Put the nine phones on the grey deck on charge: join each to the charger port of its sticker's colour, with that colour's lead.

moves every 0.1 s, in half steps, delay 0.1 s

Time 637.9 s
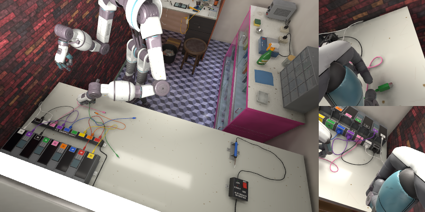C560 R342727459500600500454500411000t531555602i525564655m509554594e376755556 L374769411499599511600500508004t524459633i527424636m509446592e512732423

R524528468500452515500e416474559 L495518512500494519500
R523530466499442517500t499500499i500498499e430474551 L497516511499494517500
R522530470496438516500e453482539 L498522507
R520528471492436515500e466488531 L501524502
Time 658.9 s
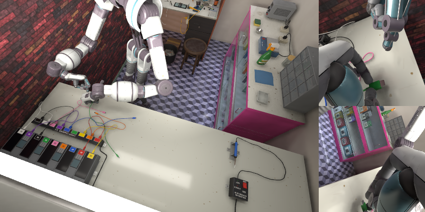C560 R370756430533581451593480530000t529554600i526559653m509554593e354742548 L379772413500599510600500500002t525458633i527426635m509444578e517729423

R484498515519516509500
R482498518522518510500
R481498518524520509500
R479496519524524511500e477488515
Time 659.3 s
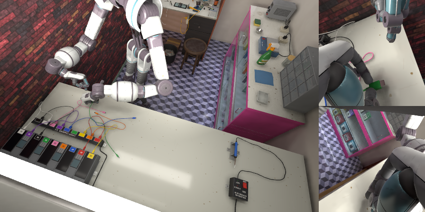C560 R366756434522589460597483516000t529554600i526559653m509554593e351741550 L379772413500599510600500500002t525458633i527426635m509444578e517729423

R477494522525528513500e472486519
R473492523527532513500e472486519
R474492525526534511500e475488520
R474490525524538511500e473486523
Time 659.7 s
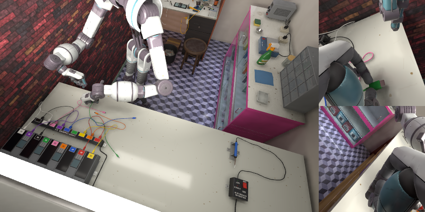C560 R361755439506597475599491491000t529554600i526559653m509554593e346739554 L379772413500599510600500500002t525458633i527426635m509444578e517729423

R474486525525540513500e473484523
R475486527525542513500e472482523
R500500500500500500500 L498500501
hold
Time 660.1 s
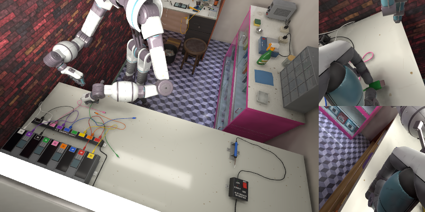C560 R358754442500599483598497478000t529554600i526559653m509554593e343737556 L379772413500599510600500500002t525458633i527426635m509444578e517729423

hold
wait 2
Re508506498
Re529518487
Re550530478
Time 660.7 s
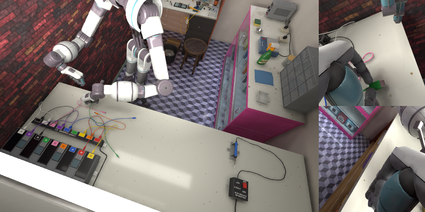C560 R358754442500599483597497478000t529554600i526559653m509554593e343737556 L379772413500599510600500500002t525458633i527426635m509444578e517729423

Re559534474
Re560532471
Re562528469
Re558522470
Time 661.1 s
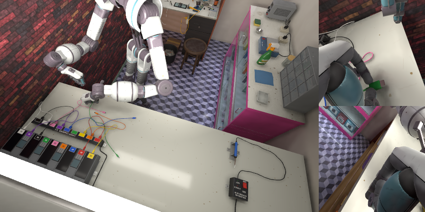C560 R358754442500598483597496478000t529554600i526559653m509554593e355744551 L379772413500599510600500500002t525458633i527426635m509444578e517729423

hold
R500502500
hold
hold
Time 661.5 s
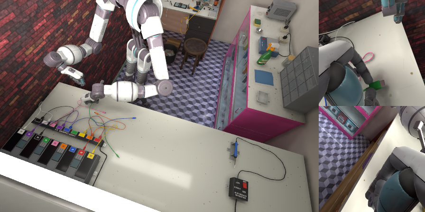C560 R358754442500599483597496478000t529554600i526559653m509554593e362747548 L379772413500599510600500500002t525458633i527426635m509444578e517729423

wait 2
L501500498 B499500499
L500500494500498500500 B497501497
L500500487 B495502494
L502498485500496500500 B492502492
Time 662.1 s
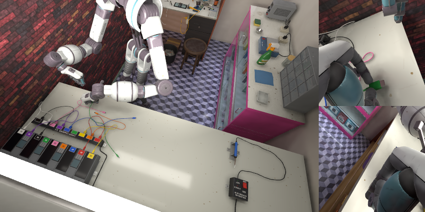C560 R358754442500599483597497478000t529554600i526559653m509554593e363747548 L379772413500599510600500500002t525458633i527426635m509444578e517729423

L502498480500496500500 B490503490
L502500479500496500500 B488504488
L503500474500494500500 B487504486
L501500470498494501500 B486504485
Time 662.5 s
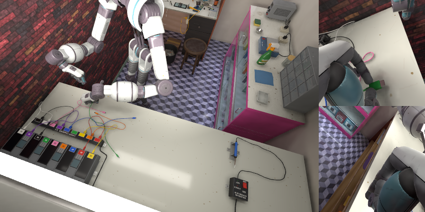C560 R359754447499599483597497475000t529554600i526559653m509554593e367747552 L379772413500599510600500500002t525458633i527426635m509444578e517729422

L501498470498494501500 B486504484
L501498470500494500500 B485504484
L501500470500492500500 B485504484
L502500472 B486504485
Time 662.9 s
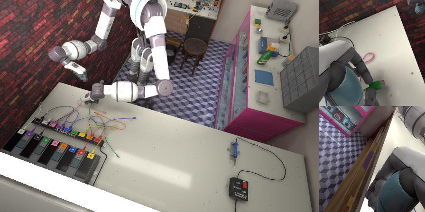C560 R360754454498599483595497470000t529554600i526559653m509554593e373747559 L379772413500599510600500500002t525458633i527426635m509444578e517728421

L501500475500494500500 B488504486
L499500477500494500500 B489504488
L500502481500496500500 B491503490
L502500485 B493502493
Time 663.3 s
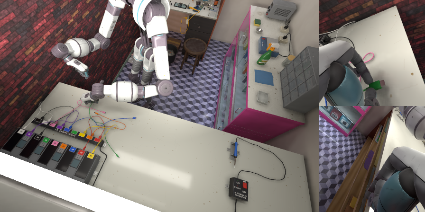C560 R362754461497599483594497466000t529554600i526559653m509554593e379747565 L379772413500599510600500500002t525458633i527426635m509444578e517727420

L499500490500498500500 B495501495
hold
hold
hold
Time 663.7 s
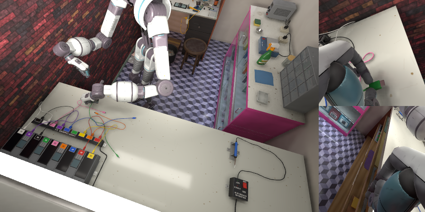C560 R363754463497599483594497465000t529554600i526559653m509554593e382747567 L379772413500599510600500500002t525458633i527426635m509444578e517727420

L485490484
L470480470500498500500
L466478464500486500500t500495498i501506497
L471484467500470500500
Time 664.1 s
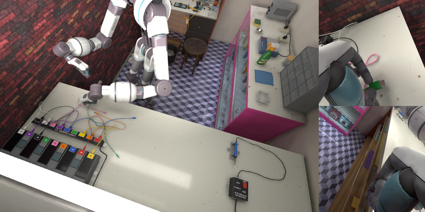C560 R363754463497599483594497465000t529554600i526559653m509554593e381747567 L376769410500599510600500501002t525458633i527426635m509444578e514726419

L475484468498450501500t500494498i501507497
L477482467498434501500t500493497i501508496
L480484470499426502500t501492497i502509496
L483488472496426501500t501491496i502510495
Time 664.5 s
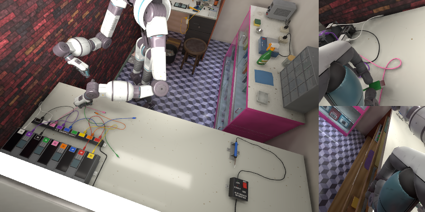C560 R363754463497599483594497465000t529554600i526559653m509554593e381747567 L370766402497599510594499534002t524458633i527427635m509444578e508730422

L485490471496424499500t501489496i502511495
L487492472496424499500t501489495i502511494
L490492474496424501500i502512494
L492494473496424499500t501489495
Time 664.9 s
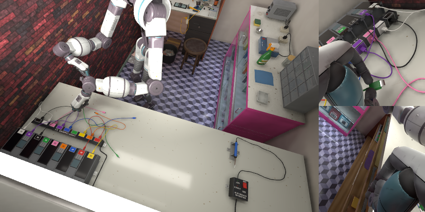C560 R363754463497599483594497465000t529554600i526559653m509554593e381747567 L367764396492599507562500579001t524457633i527427636m509444578e498739431

L494496473498424499500
L496498472498424499500
L498500473497424497500e412506533
L496500474497424497500e408496528
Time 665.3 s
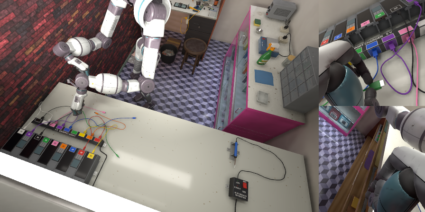C560 R363754463497599483594497465000t529554600i526559653m509554593e381747567 L365763390489599502511499599001t524457633i527427636m509444578e482745442

L498500471497424497500e406490527
L499502471497424497500e405484525
L501506470498424499500e406476522
L501506468498424499500e399474533
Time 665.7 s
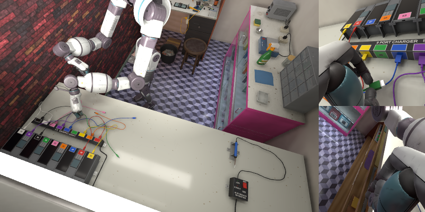C560 R363754463497599483594497465000t529554600i526559653m509554593e381747567 L365763383491600496456500590001t524457633i527427636m509444578e462743447

L505506467498428499500e383476563
L508514472499434496500e379472577
L509518474499436496500e386456558
L508522470499434496500e397436527
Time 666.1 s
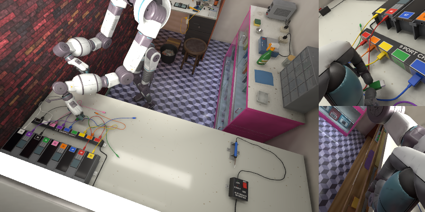C560 R363754463497599483594497465000t529554600i526559653m509554593e382747567 L366765376494600492417500556001t524457633i527427636m509444578e439738458

L507530467499446496500e427438495
L502530466498466499500e465450469
L500526466498482499500e488466462
L497520470
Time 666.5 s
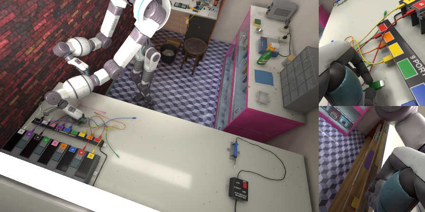C560 R363754463497599483594497465000t529554600i526559653m509554593e382747567 L367771370499600491402501521001t524457633i527427636m509444578e424726459

L499518482500498500500
hold
Lt501491496i502510494
Lt500494498i501507496
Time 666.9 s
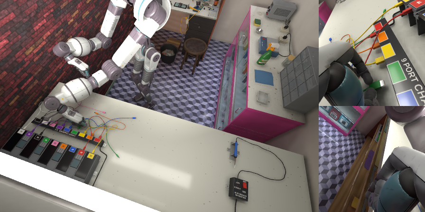C560 R363754463497599483594497465000t529554600i526559653m509554593e381747567 L367774365500600491402501517001t524457633i527427636m509444578e422722454

Lt500496499i501506497
hold
hold
hold
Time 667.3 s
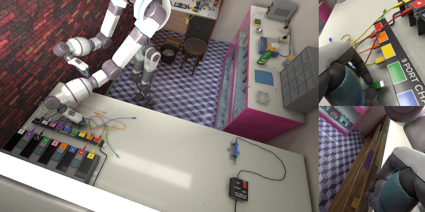C560 R363754463497599483594497465000t529554600i526559653m509554593e381747567 L367774365500600491402501518002t524458634i527427636m509444578e423722454

hold
hold
L496498489502498501500
L494496479
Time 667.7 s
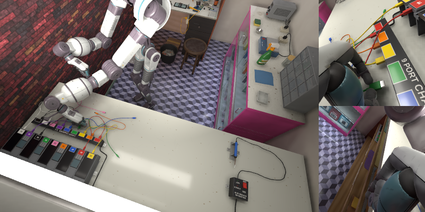C560 R363754463497599483594497465000t529554600i526559653m509554593e381747567 L367774365500600491402501517002t524458634i527427636m509444578e423722454

L494494479t500494497
hold
L501500496t501495498
L499498498
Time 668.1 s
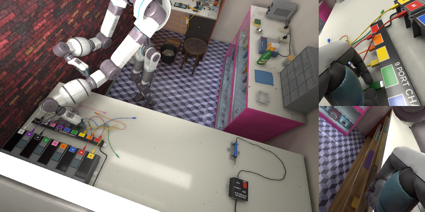C560 R363754463497599483594497465000t529554600i526559653m509554593e381747567 L366774362499600492401501517002t524458633i527427636m509444578e421718451

hold
hold
hold
hold
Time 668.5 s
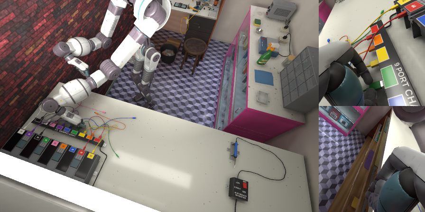C560 R363754463497599483594497465000t529554600i526559653m509554593e381747567 L366773362499600492401501517002t524458633i527427636m509444578e421718450

hold
L499498502
hold
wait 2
L500502500500502500500
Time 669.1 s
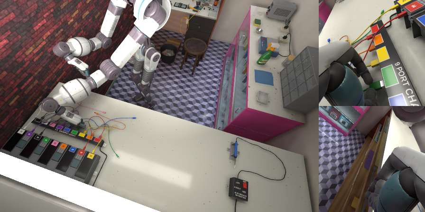C560 R363754463497599483594497465000t529554600i526559653m509554593e381747567 L365773362499600492401501517002t524458633i527427636m509444578e421718451

L500502500498504501500
L499502498
L499500496
L498500494
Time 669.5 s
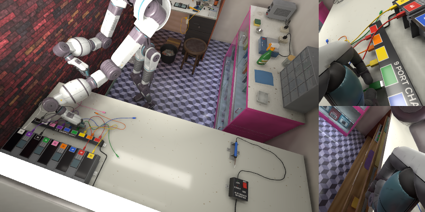C560 R363754463497599483594497465000t529554600i526559653m509554593e381747567 L365773362499600491402500519002t524458633i527427636m509444578e421719451

L500500494
Lt501494497i501507496
Lt502492497i502508496
Lt502491496i502509495
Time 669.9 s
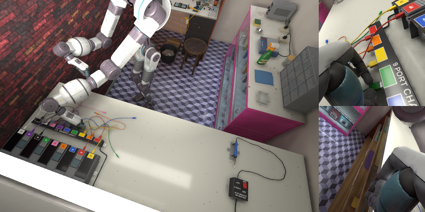C560 R363754463497599483594497465000t529554600i526559653m509554593e381747567 L365773361499600491402500519002t523458633i527427636m509444578e421718451

Lt502490496i502510495
Lt502489495i502512494
L500500500
L501500502i502512493
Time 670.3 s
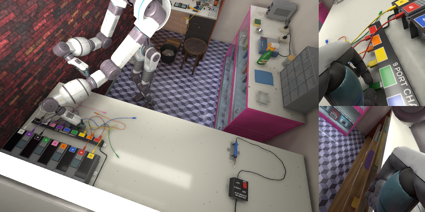C560 R363754463497599483594497465000t529554600i526559653m509554593e381747567 L365773361499600491402500519002t523458633i527427636m509444578e421718451

L499502502498498492500
L499502502493494483500t502492497i502508496
L499500502493496483500t502495498i501505497
L498498501496498493500
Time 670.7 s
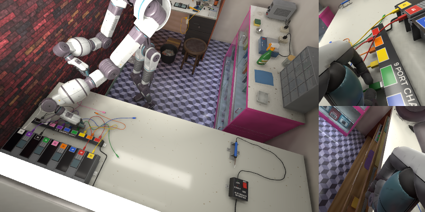C560 R363754463497599483594497465000t529554600i526559653m509554593e381747567 L366773362506599488402508516002t524458634i527427636m509444578e420716450

Lt502494497i501506496
Lt501493497i501508496
Lt502491496i502509495
L500500500498504501500t502490495i502510494
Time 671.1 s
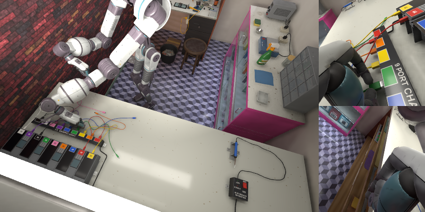C560 R363754463497599483594497465000t529554600i526559653m509554593e381747567 L366773362508599487402510516002t524458634i527427635m509444578e419715449

L500500500496510499500t502491496i502509495
L500502500496508499500t501493497i501507497
L499500498498504501500t501495497i501506497
L499498496t501495498
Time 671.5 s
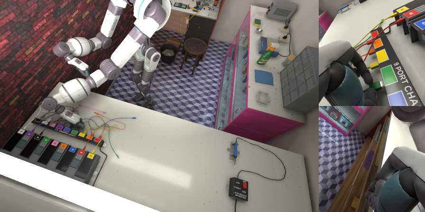C560 R363754463497599483594497465000t529554600i526559653m509554593e381747567 L366773362507598484403510520002t524458634i527427635m509444578e420718451

L498500494
hold
Lt501493497i501507497
Lt501492496i501508496
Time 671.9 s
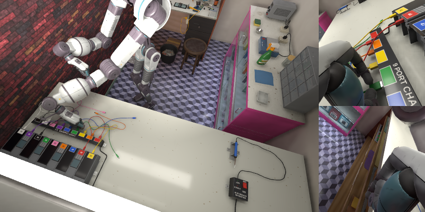C560 R363754463497599483594497465000t529554600i526559653m509554593e381747567 L365773361506598484403510521002t524458633i527427635m509444578e420718451

Lt502491496i502509496
Lt502489495i502511494
L500500494502502501500t503485493i503514492
L501500489506504505500
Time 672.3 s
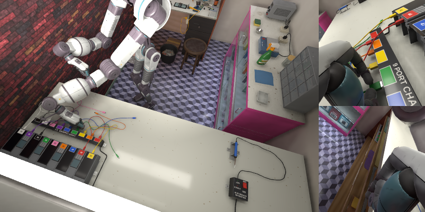C560 R363754463497599483594497465000t529554600i526559653m509554593e381747567 L365773361506599484403510521001t524457633i527427635m509444578e420718451

L501500489506504505500i503515492
L498500488
L496500489501500502500
hold
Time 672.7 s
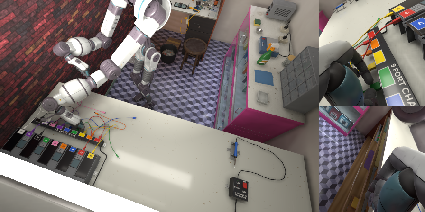C560 R363754463497599483594497465000t529554600i526559653m509554593e381747567 L366773360504599487403507523001t524457633i528427636m509444578e421718450

hold
hold
hold
hold
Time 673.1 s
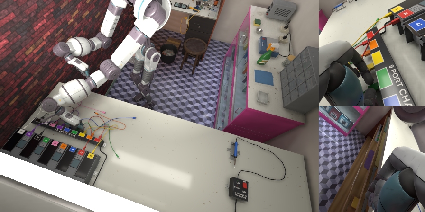C560 R363754463497599483594497465000t529554600i526559653m509554593e381747567 L365773359503599487403506523001t524457633i528427636m509444578e421717450

L500500500
Lt502489495i501512494
L499502502t501496498i500504498
Lt500501500i500499500
hold
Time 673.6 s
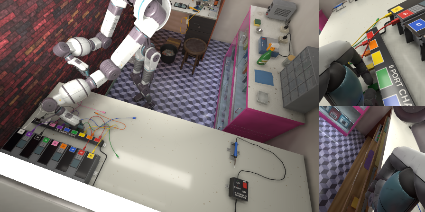C560 R363754463497599483594497465000t529554600i526559653m509554593e381747567 L365773359503599487403506523001t523457634i527427636m509444578e421717450

L500500500t500501500i501499500
Lt500502500i500498500
Lt500503500i500497500
Lt500501500m500501504
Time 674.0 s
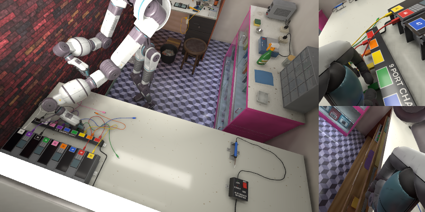C560 R363754463497599483594497465000t529554600i526559653m509554593e381747567 L365773359503599487403506523003t524458634i528426636m509444578e421717450

L501500502t500501500m500501505
L505502509504496507500
L507504517506494513500
L510508520i499500500m500500502
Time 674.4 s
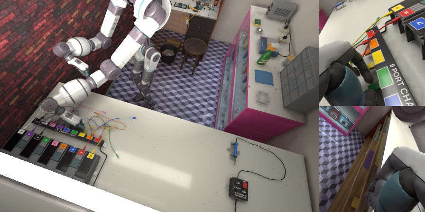C560 R363754463497599483594497465000t529554600i526559653m509554593e381747567 L365773360501599488402504522005t524460633i528423636m509445583e421718451

L509512522i499500499m500501505
L504508513m500500507
Lm500500506
Li500501500m500500504
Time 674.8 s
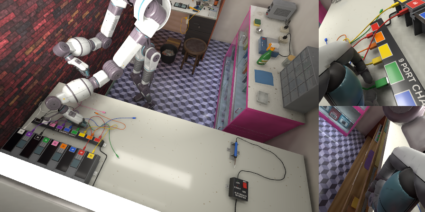C560 R363754463497599483594497465000t529554600i526559653m509554593e381747567 L367775364498599490402500520005t524460633i527423635m509446588e424723455

Lt500496500i500503500m500500503
L500502500501500502500t500495500i500505500
L500500500i500505500
Lt501496500i501505500
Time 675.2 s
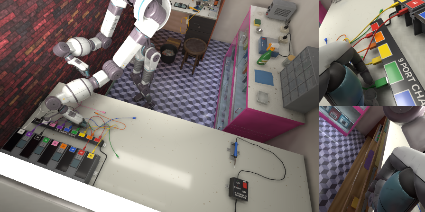C560 R363754463497599483594497465000t529554600i526559653m509554593e381747567 L367775364497599490402500520001t524457633i527426635m509446592e424723454

Li501505500
Lt500497500i500505500
Lt500496500i500504500
Lt500496500i501504500
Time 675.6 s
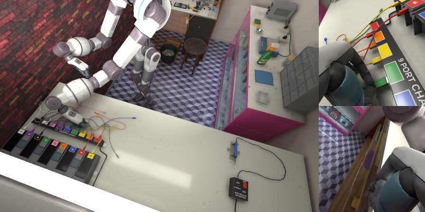C560 R363754463497599483594497465000t529554600i526559653m509554593e381747567 L367775364497599490402499520000t524453634i528432636m509446593e424723454

Lt500495500i501505499
Lt500495499i501505498
Lt500497498i500503498
Lt501492495i502508495m500500497
Lt502487492i503513492m500501496
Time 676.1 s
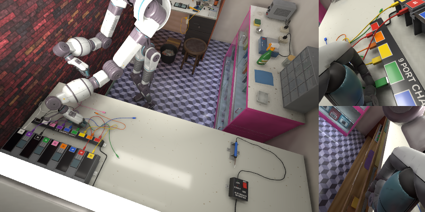C560 R363754463497599483594497465000t529554600i526559653m509554593e381747567 L367775364497599490402499520000t524451635i528434636m509446593e424723455

Lt502486491i503514491
L500498500t502486492m500500496
L500494500i503513492m500500496
L499496498m500500496
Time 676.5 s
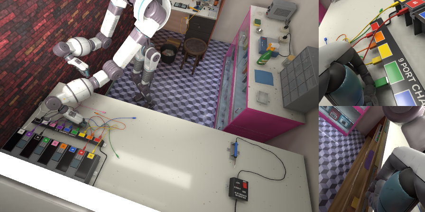C560 R363754463497599483594497465000t529554600i526559653m509554593e381747567 L367775364497599490402499520000t524450633i528436635m509446588e424724455

L498500494m500500496
L498502492m500500496
L499502490m500500496
L498502488m500499497
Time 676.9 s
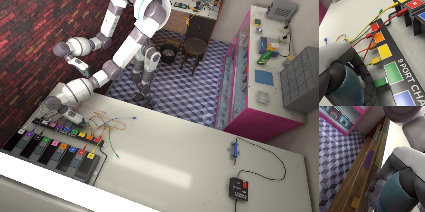C560 R363754463497599483594497465000t529554600i526559653m509554593e381747567 L366775364497599490402499520000t524450633i528436635m509446583e423723454

L498502486m500499498
L497500484m500499498
L497500482m500499499
L498502486m500499499
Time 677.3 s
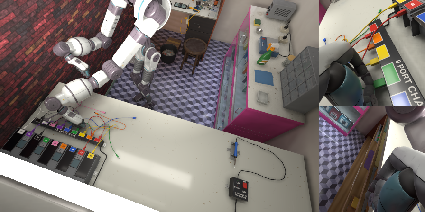C560 R363754463497599483594497465000t529554600i526559653m509554593e381747567 L366775362497599490402499520000t524450633i528436635m509445579e423722453

hold
hold
hold
L499500496
